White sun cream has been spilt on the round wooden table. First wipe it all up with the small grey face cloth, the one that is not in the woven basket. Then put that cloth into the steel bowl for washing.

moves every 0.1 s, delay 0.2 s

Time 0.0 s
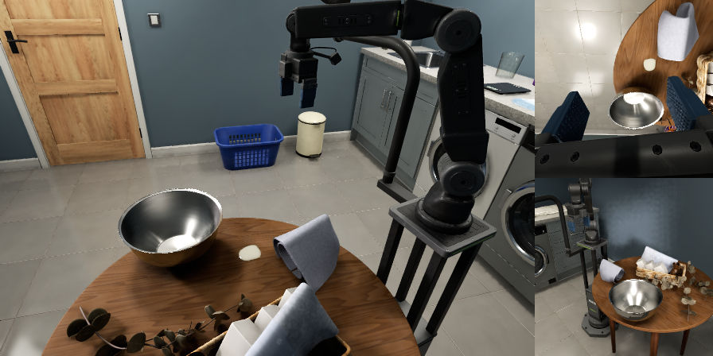C532 R522571458500600500544500410094

hold
R500504496
R501510490
R502519481500499500500
R503527474
R503533467500499500500
R504536463500499500500
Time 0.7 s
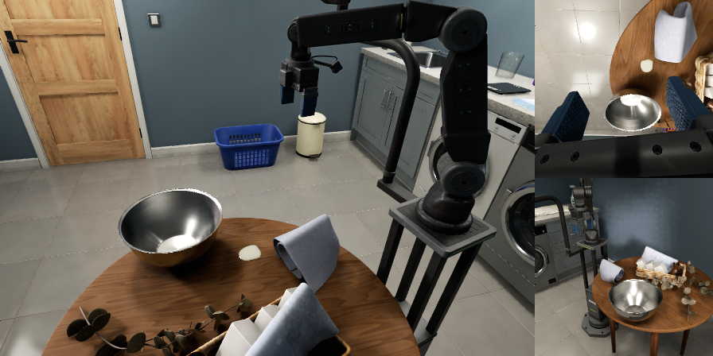C532 R523579451500600500544500410094

R504538461
R504539461500499500500
R504539462
R504539462499498500500
R504541464
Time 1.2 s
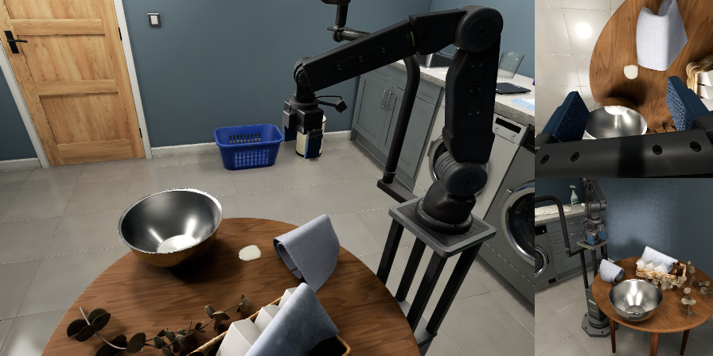C532 R525599431500600501546501411094

R503544466
R503546470
R503547473500499500500
R502546478
R502544483
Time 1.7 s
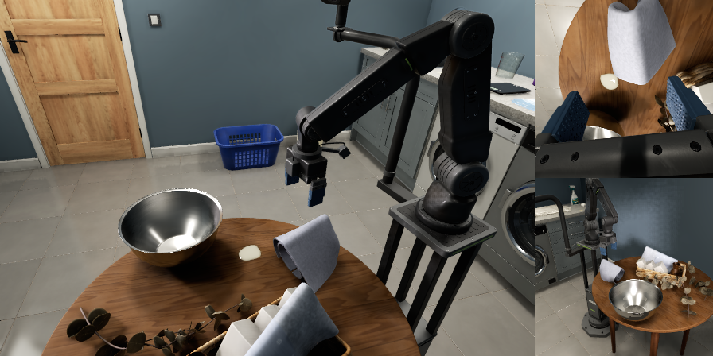C532 R527623414500600500548500412094

R501536488
R501526493
R500515496
hold
R500501500
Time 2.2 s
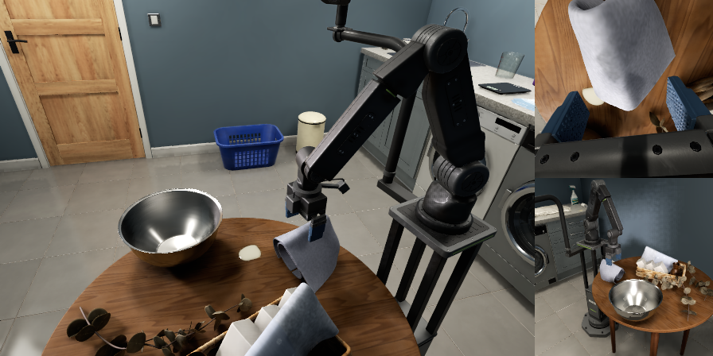C532 R527639408500600500548500412094

hold
hold
R500505501
R501513502
R502522504
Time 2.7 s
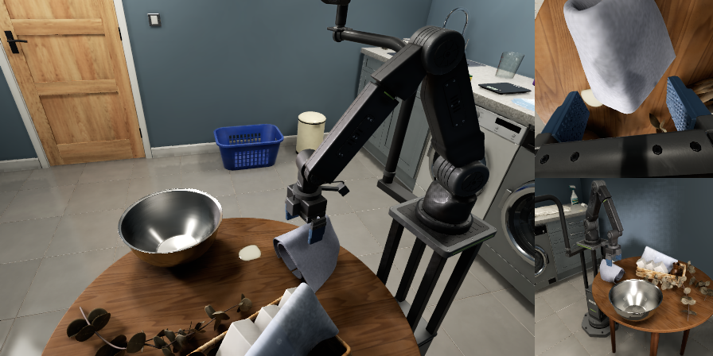C532 R527640408500600500548500412094

R503528505500500500460
R502527504500500501460
R502522503500500501460
R501514502500500500460
R501506501500500500490
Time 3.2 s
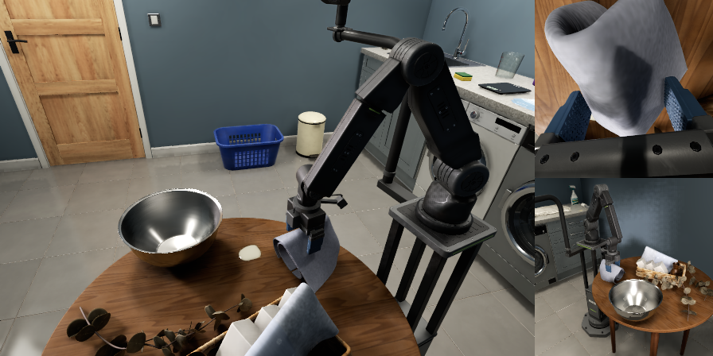C532 R528653410500600500548500412080

R500501501500500500490
R500500500500500500490
R500500500500500500490
R500500500500500500490
R500500500500500500490
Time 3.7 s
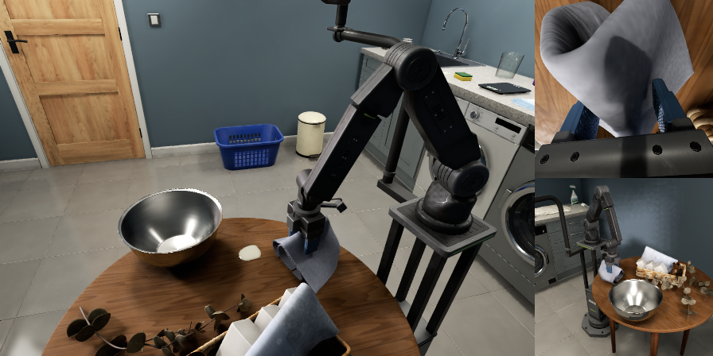C532 R528655410500600500548500412056

R500500500500500500490
R500500500500500500490
R500500500500500500490
R500500500500500500490
R500500500500500500490
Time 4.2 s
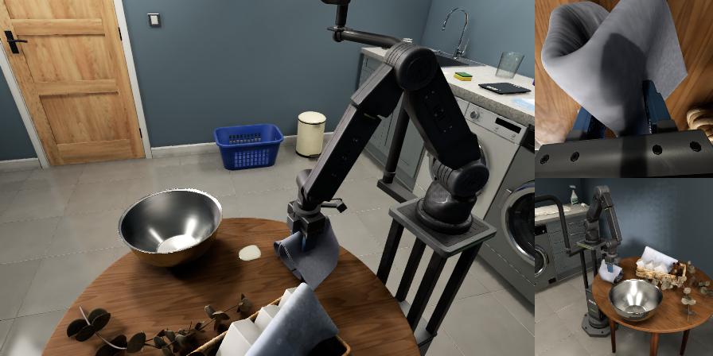C532 R528655410500600500548500412039

R500500500500500500490
R500500500500500500490
R500500500500500500490
hold
hold
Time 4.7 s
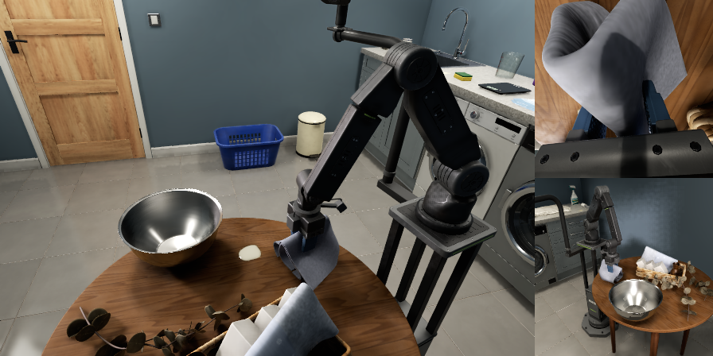C532 R528655410500600500548500412043

hold
hold
R500500500500500500490
R500500500500500500490
R500500500500500500490
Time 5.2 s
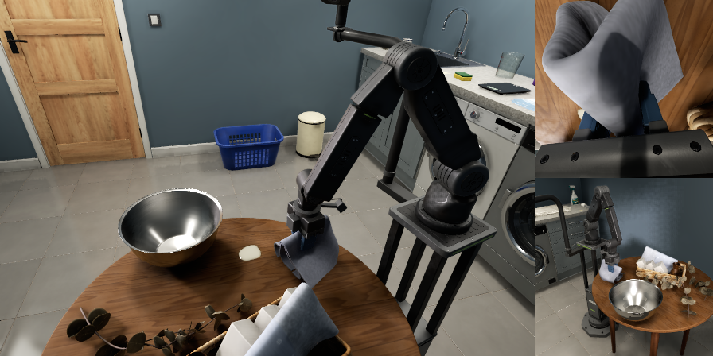C532 R528655410500600500548500412033

hold
hold
hold
hold
R500500500500500500490
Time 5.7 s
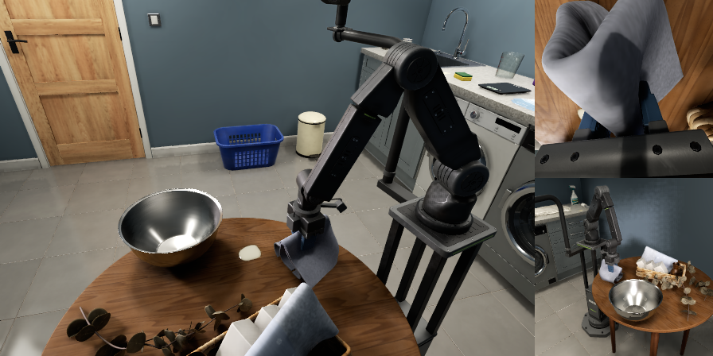C532 R528654410500600500548500412025

R500500500500500500490
R500500500500500500490
R500500500500500500490
R500500500500500500493
R500500500500500500494
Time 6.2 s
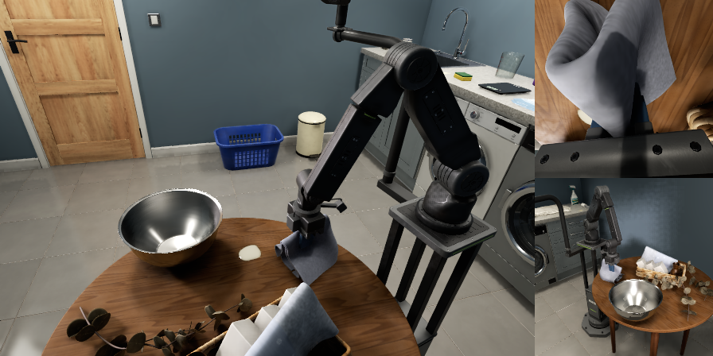C532 R528654410500600500548500412013

R497496500500500500494
R491491499500500500495
R481487499500501500495
R471485498500502500500
R462489497500503500500
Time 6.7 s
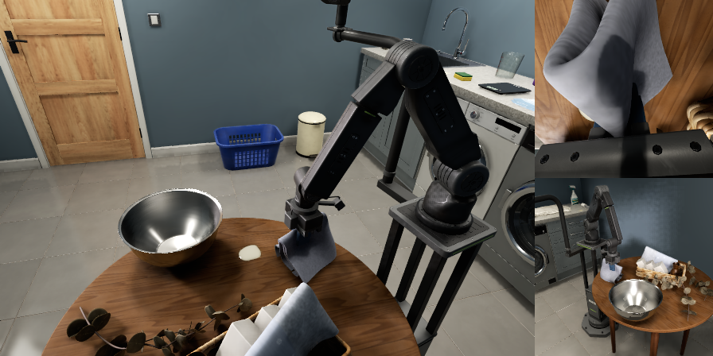C532 R524651410500600500547500412010

R455496496500505500500
R456506497500506500500
R462515497500505500500
R473523498
R484526498
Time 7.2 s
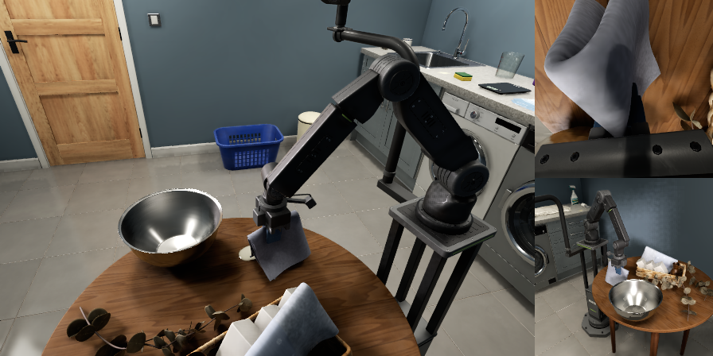C532 R503651408500600500541500409010

R492528499
R495527499499501500500
R496524500
R497520500
R499512500
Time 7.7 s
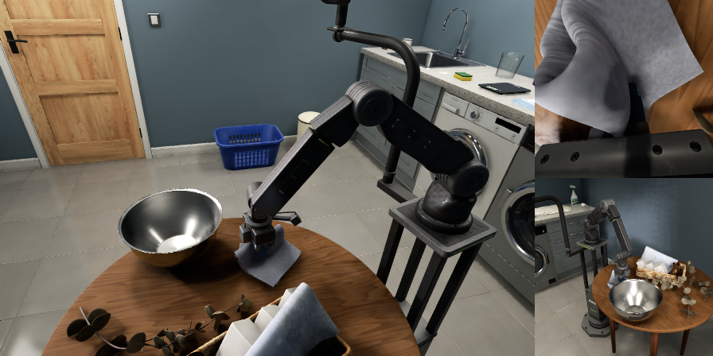C532 R498665408501600499540499408010

R500505500
hold
hold
hold
R500502506
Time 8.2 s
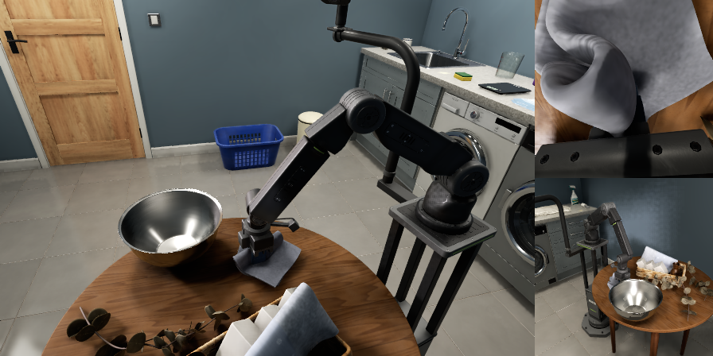C532 R497668408500600499540499408010

R500503515
R501503524
R501502531501501500500
R501502534
R501502535
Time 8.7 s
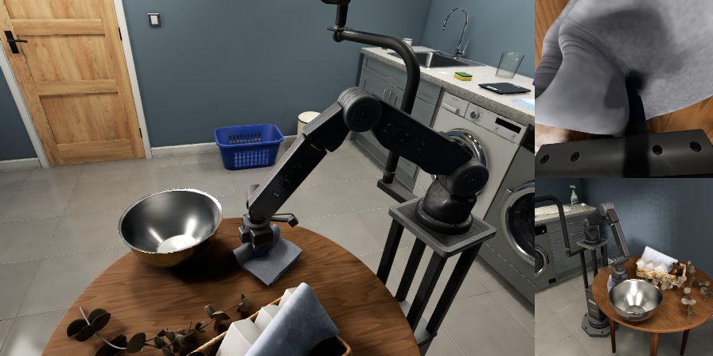C532 R497669416500600500540499408010

R495502533
R487502528
R479502515
R475503499
R480502483
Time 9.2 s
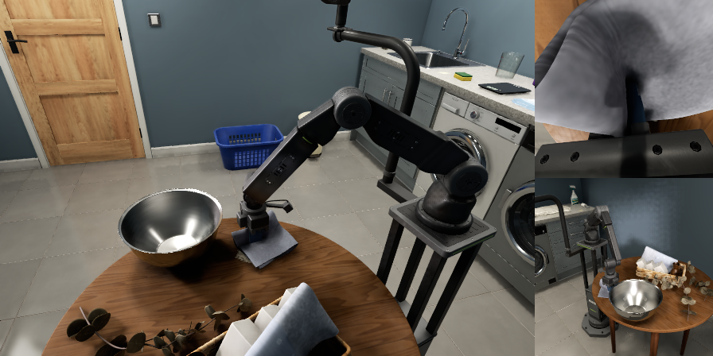C532 R493669430501600500539499408010

R490502472
R497502467
R499503465
R501503464
R503503465
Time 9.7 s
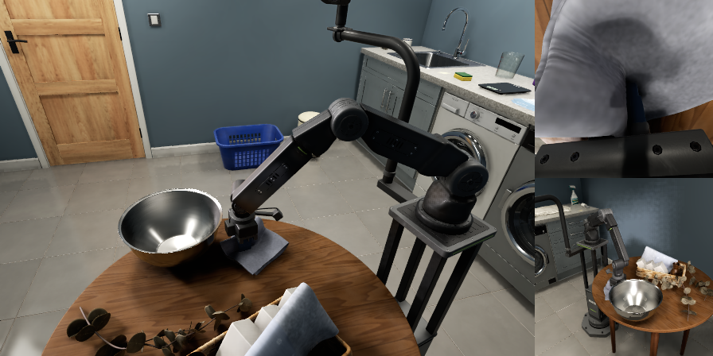C532 R487670417500600501540500408010

R510502478
R519503495
R521503513
R516503526
R512503534
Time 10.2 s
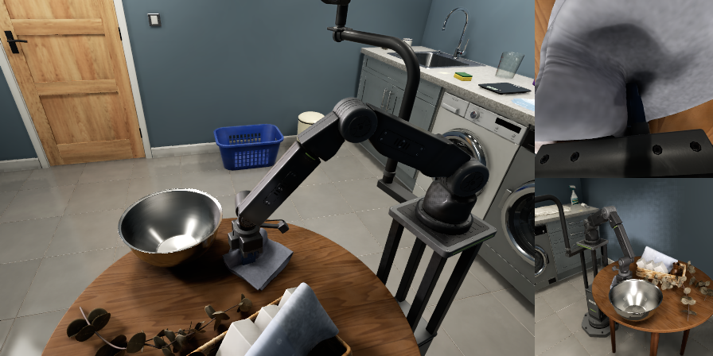C532 R492670410500600500540500408010

R511502535
R512490528
R513475517501499500500
R510462507501496501500
R507456499500491502500
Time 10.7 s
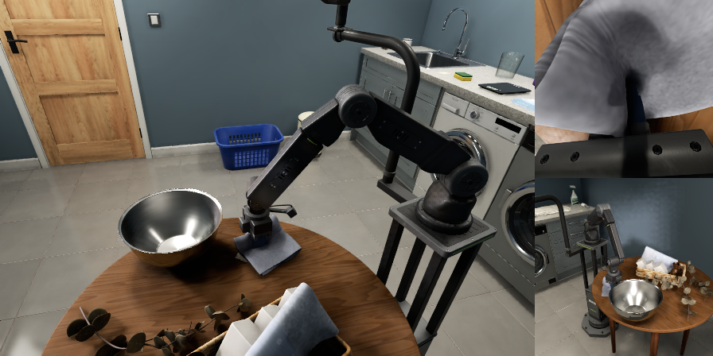C532 R498665424500600500540500408010

R504452495500487503500
R503451493500486503500
R502450493501485502500
R501450493501485502500
R499451493501484503500
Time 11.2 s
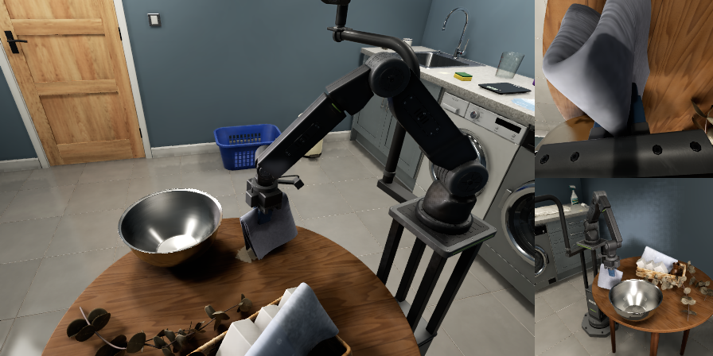C532 R501640422495600500558503419010

R495452493501483503500
R486457494501482503500
R476464496502481504500
R469474498502482504500
R464482499502483503500
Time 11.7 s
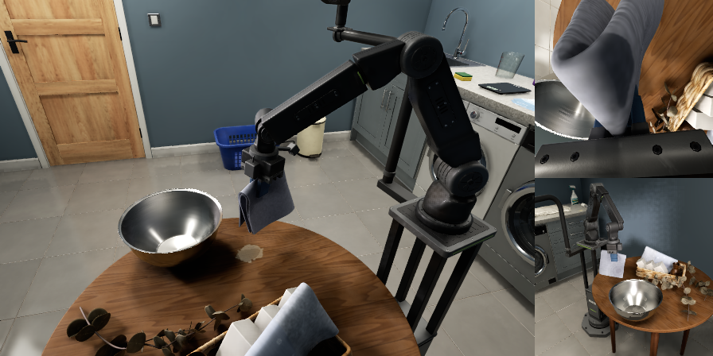C532 R495617419489599500580509440010

R468490500502486503500
R475495500501490502500
R485498500501494502500
hold
hold
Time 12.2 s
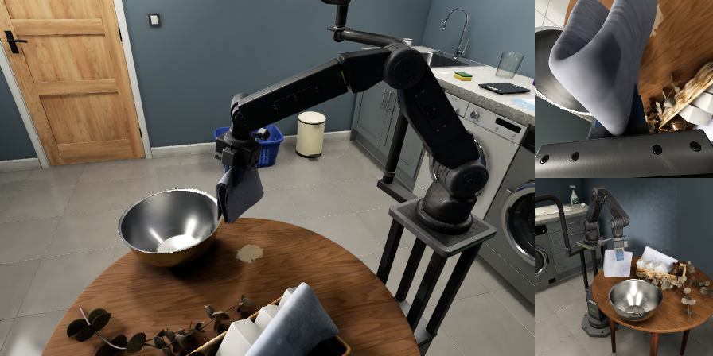C532 R481611419486599500590513458010

hold
hold
R500499500500499500500
hold
R500500500
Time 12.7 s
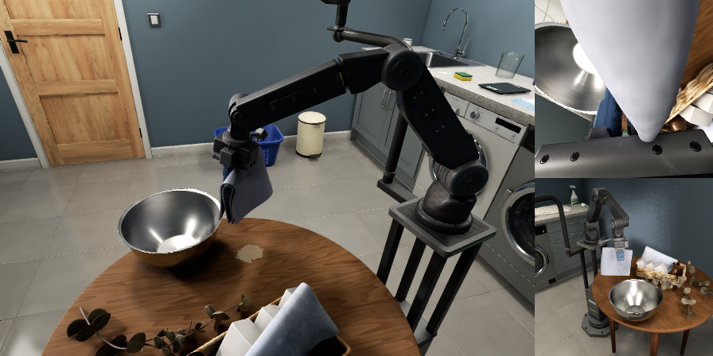C532 R481611419485599500590514459010

hold
hold
hold
hold
hold
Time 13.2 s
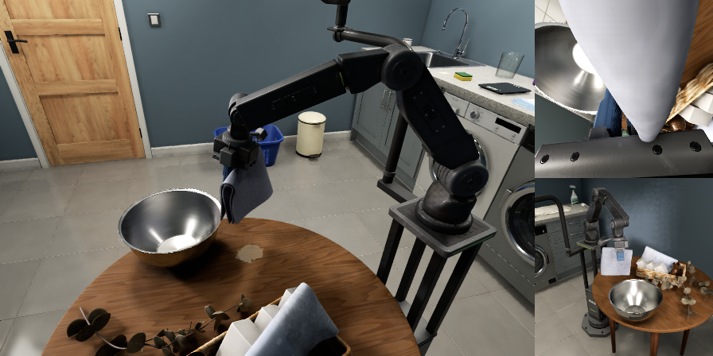C532 R481611419485599500590514459010

hold
hold
R491499500501496502500
R481498500501492505500
R471498500502488508500
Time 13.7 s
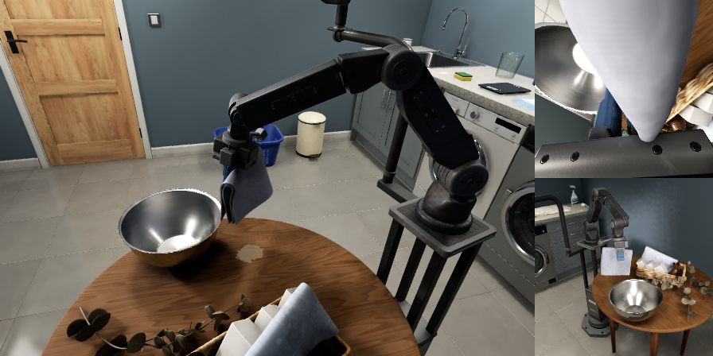C532 R480611419484599500591515460010

R464497500503486510500
R460497500504485511500
R459496500504485512500
R459496500505485512500
R459497500506485512500
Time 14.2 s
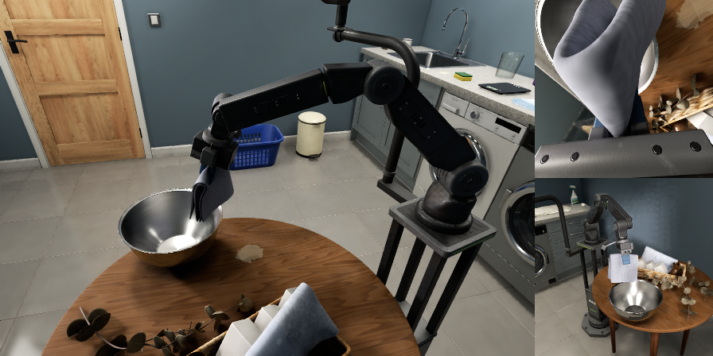C532 R461610419468595499594531483010

R459503500506485512500
R461510500506486511500
R467522500506488510500
R474533500505490509500
R483540500504493507500
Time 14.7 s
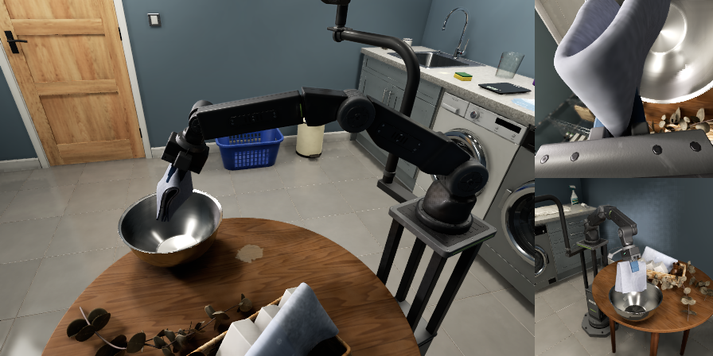C532 R441613419451587498587549510010

R491542500503495504500
R496541500502497503500
R498539500501498502500
R498536500501498502500
R499534500
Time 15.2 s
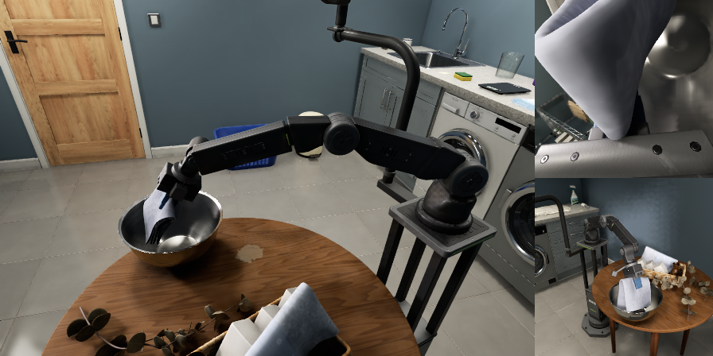C532 R436635419445584498582554519010

R499531500
R499528500
R500524500
R500519500
R500511500
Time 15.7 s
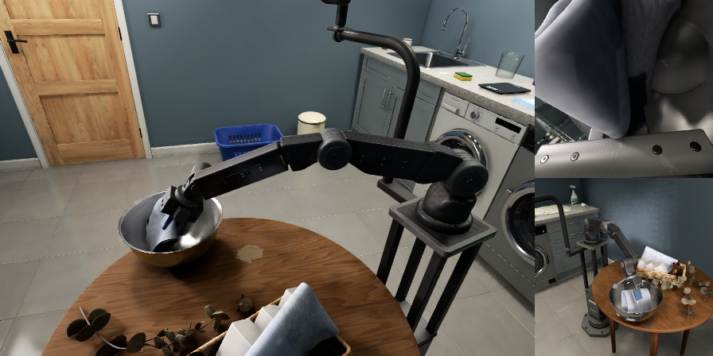C532 R436651419444583498581555520010

hold
hold
R500501500500500500540
R500501500500500500540
R500500500501500500540
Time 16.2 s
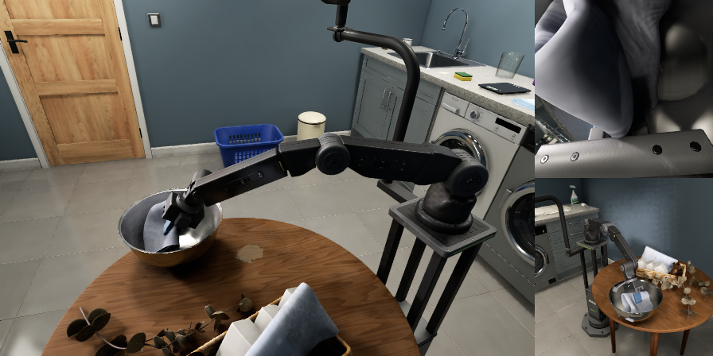C532 R436653419444583498581555520010

R500500500501500500540
R499500500500500501540
R499500500500500501540
R500500500500500500540
R500500500500500500536
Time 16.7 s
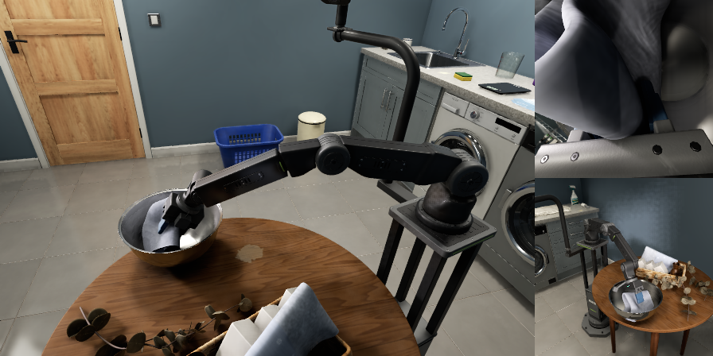C532 R435653419444583498581555520049

hold
hold
hold
hold
hold
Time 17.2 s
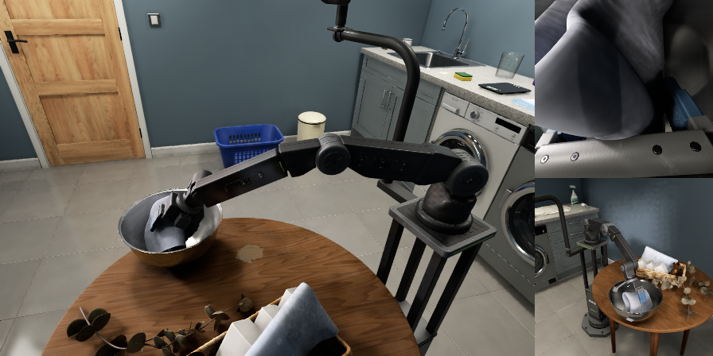C532 R435653419444583499581555520085

hold
hold
hold
hold
hold
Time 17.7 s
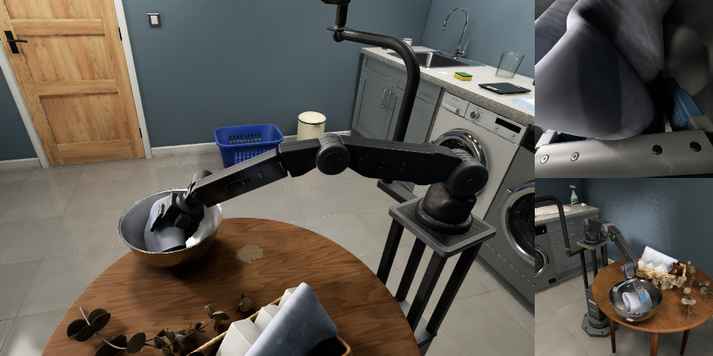C532 R435653419444583499581555520085

hold
hold
hold
hold
hold
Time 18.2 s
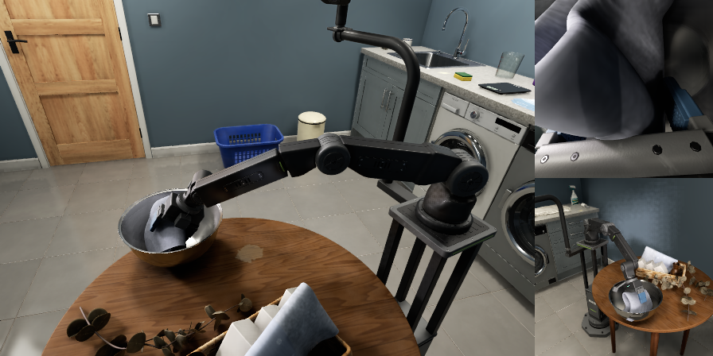C532 R435653419444583499581555520085

hold
hold
hold
hold
hold
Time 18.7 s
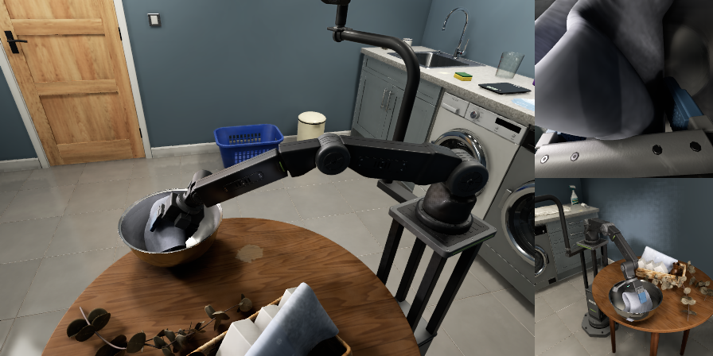C532 R435653419444583499581555520085

hold
hold
hold
hold
hold
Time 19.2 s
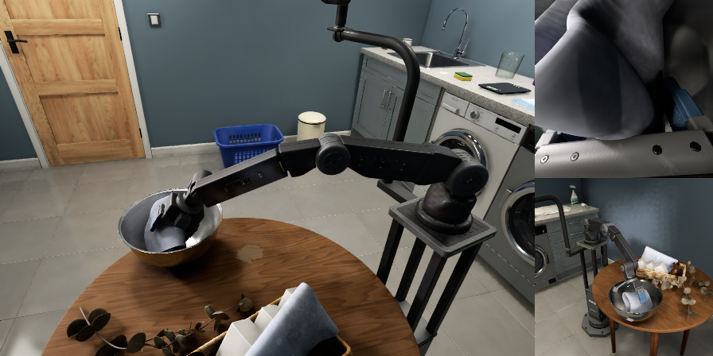C532 R435653419444583499581555520085

hold
hold
hold
hold
hold
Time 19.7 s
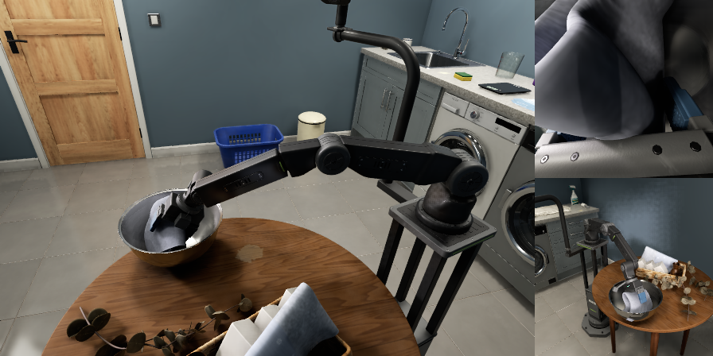C532 R435653419444583499581555520085

hold
hold
hold
hold
hold
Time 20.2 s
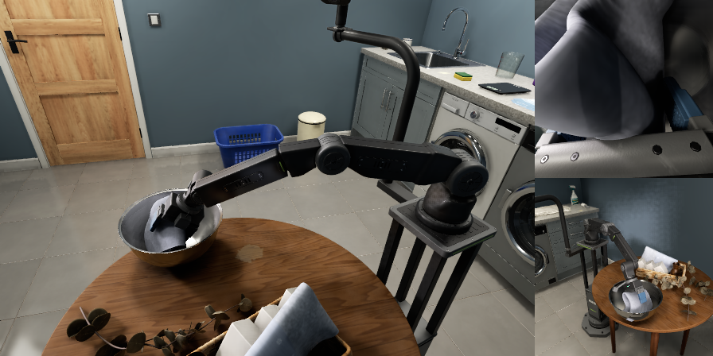C532 R435653419444583499581555520085

hold
hold
hold
hold
hold
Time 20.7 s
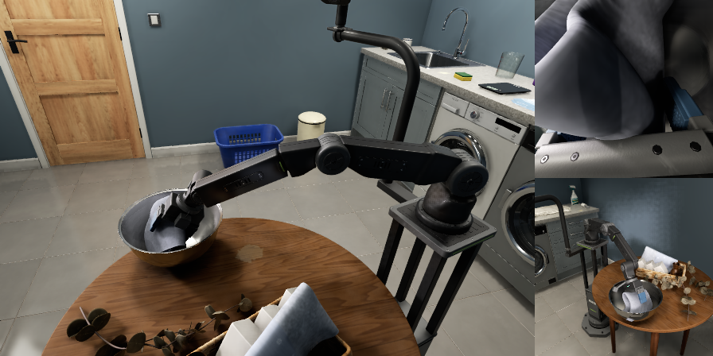C532 R435653419444583499581555520085

hold
hold
R501499500
R504493500
R507485500
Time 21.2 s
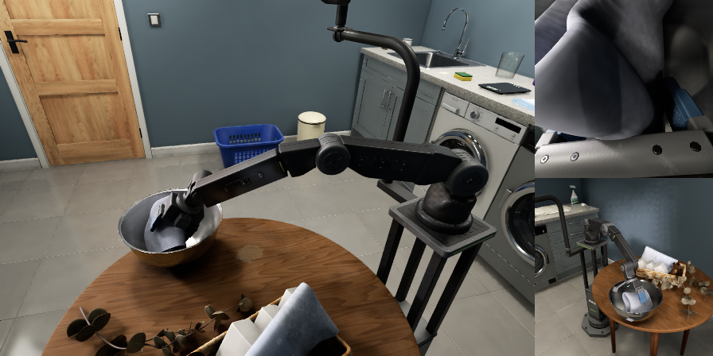C532 R436653419444583499581555520085

R511475500
R514469500
R515463500
R515459501500500499505
R514455501
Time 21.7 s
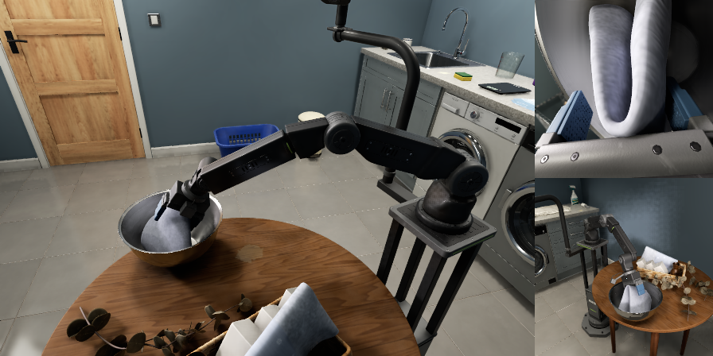C532 R442640419444583498581555520085

R513454500500500500508
R512456500
R510461500
R507470500
R505480500
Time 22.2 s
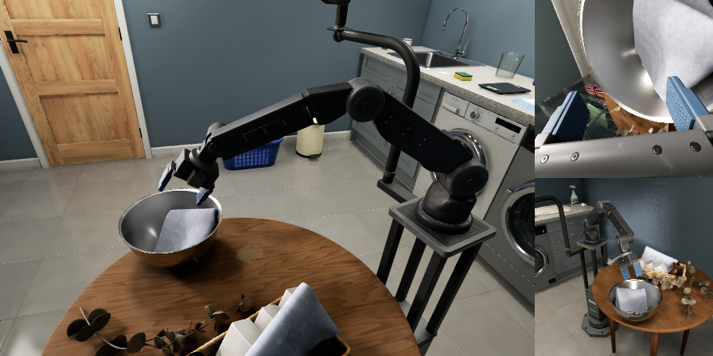C532 R448617419444583499581555520093

R503490500
R501497500
hold
hold
hold
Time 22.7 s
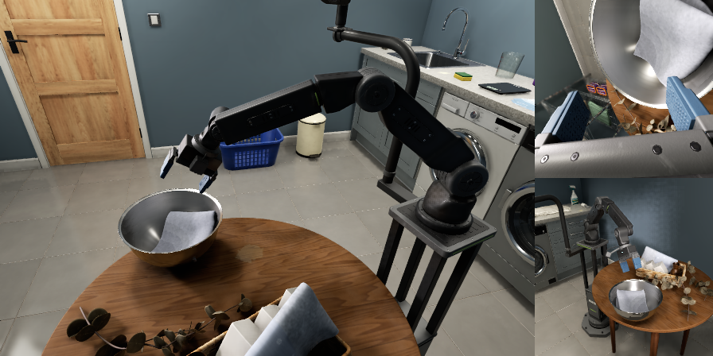C532 R450611419444583498581555520093

hold
hold
hold
hold
hold
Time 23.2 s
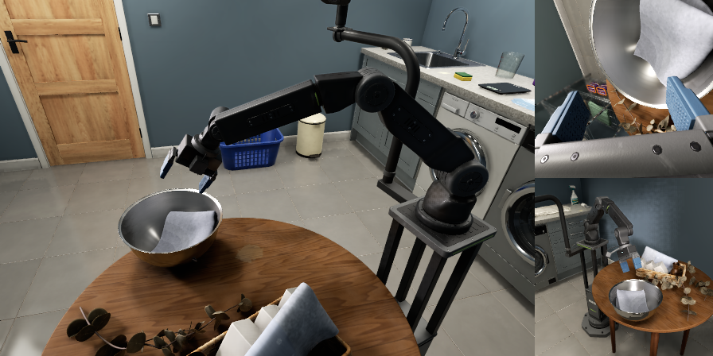C532 R450612419444583498581555520093

hold
hold
hold
hold
hold
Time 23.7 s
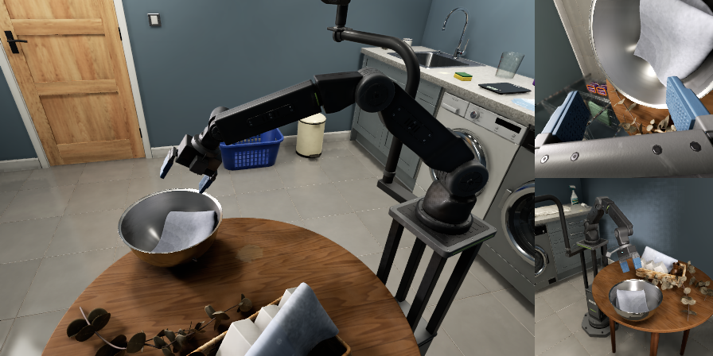C532 R450612419444583498581555520093

hold
hold
hold
hold
hold
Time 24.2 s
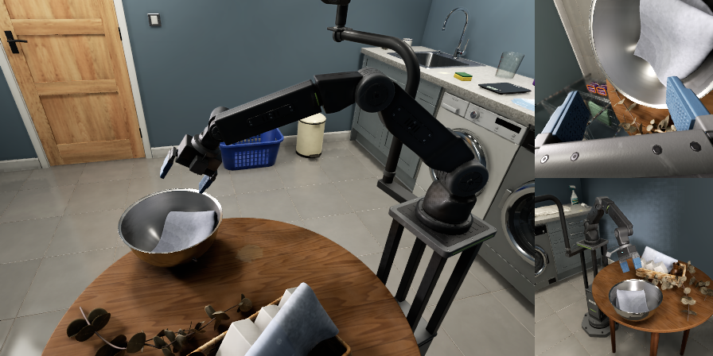C532 R450612419444583498581555520093

done
